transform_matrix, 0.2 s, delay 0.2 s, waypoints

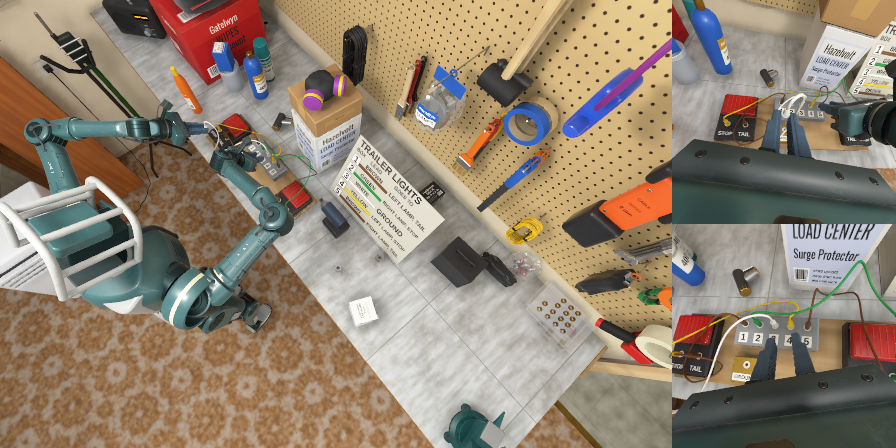R 569 -14 164, 64 -5 -77, -6 -100 1, 22. L 524 158 276, 71 -37 -60, -46 -89 0, 10. Base. Camera 163 -601 1274, 28 16 -95, 51 -86 0
right matrix: 0.768 -0.062 0.637 0.569 -0.044 -0.998 -0.045 -0.014 0.638 0.007 -0.770 0.164; gripper: 0.022
left matrix: 0.532 -0.462 0.710 0.524 -0.273 -0.887 -0.372 0.158 0.801 0.004 -0.598 0.276; gripper: 0.010
base: 0.000 0.000 0.000

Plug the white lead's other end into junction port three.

right matrix: 0.633 0.265 0.727 0.515 0.166 -0.964 0.207 -0.133 0.756 -0.010 -0.654 0.248
left matrix: 0.398 -0.706 0.586 0.509 -0.393 -0.708 -0.586 0.104 0.829 0.004 -0.560 0.145; gripper: 0.000
